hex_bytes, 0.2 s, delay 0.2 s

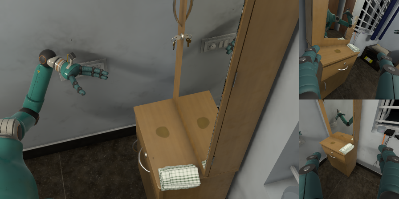R -100 1041 360, 61 34 71, 76 0 -65, 126, tips 0 -75 146, 12 74 147, -12 74 147. L -227 1168 967, 85 7 -53, -49 -27 -83, 126, tips 0 75 145, 12 -74 147, -12 -74 147. Camera 2019, 0 80 60, 100 0 0

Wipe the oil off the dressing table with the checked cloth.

8007FF8018018008000008008008008008008008008008007FB8418F38527BD8151F080077180180088F80180088F801
